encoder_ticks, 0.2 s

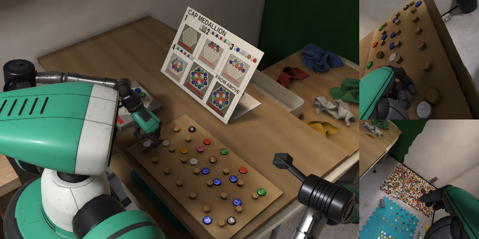R joints 34 107 13 103 106 -87 16, 409 -422 1225, 0 0 -100, 100 0 0, 96, tips 15 -12 123, 21 106 124, 4 106 125, -13 107 122, -28 104 102. L joints 64 90 -66 126 109 -53 -46, 375 242 881, -1 2 -100, -30 95 2, 24, tips 17 -20 107, 17 -74 108, 6 -44 74, -10 -41 66, -21 -39 60. Torso joints 222. Base. Camera -70 -586 1914, 41 58 -70, 82 -57 0
2434,3261,2196,3215,3255,1057,2229,96,15,-12,123,21,106,124,4,106,125,-13,107,122,-28,104,102,2776,3073,1293,3485,3286,1441,1524,24,17,-20,107,17,-74,108,6,-44,74,-10,-41,66,-21,-39,60,222,0,0,2048

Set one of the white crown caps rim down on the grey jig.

2434,3261,2196,3215,3255,1057,2228,96,15,-12,123,21,106,124,4,106,125,-13,107,122,-28,104,102,2762,3069,1282,3480,3276,1458,1515,24,17,-20,107,17,-74,108,6,-44,74,-10,-41,66,-21,-39,60,222,0,0,2048
